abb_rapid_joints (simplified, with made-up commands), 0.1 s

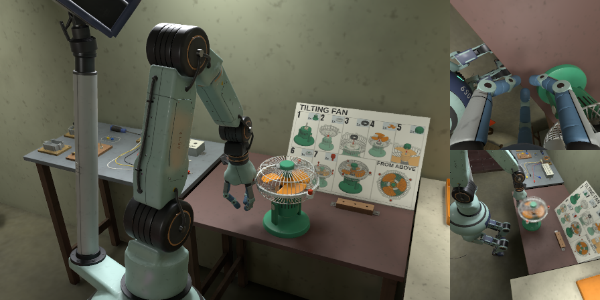R joints -8 0 135 -8 32 63, 307 36 83, 4 -4 -100, 66 -75 6, 17, tips 0 -17 146, 15 8 146, -14 9 147. Torso joints 130. Base. Camera -505 -633 797, 66 60 -45, 65 -76 -5
MoveAbsJ [-8.4,0.2,134.6,-8.1,31.7,63.3], v10, fine, tool0;
g_MoveTo 17.4;
Set_thumb [0.0,-16.6,146.5];
Set_index [14.7,8.0,146.3];
Set_middle [-14.4,8.7,146.7];
Set_torso [129.7];
Set_base [0.0,0.0,0.0];

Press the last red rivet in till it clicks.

MoveAbsJ [-7.1,2.3,134.1,-4.0,31.7,58.6], v200, fine, tool0;
g_MoveTo 17.5;
Set_thumb [0.0,-16.1,146.5];
Set_index [14.8,8.0,146.3];
Set_middle [-14.4,8.8,146.6];
Set_base [0.1,0.0,0.0];
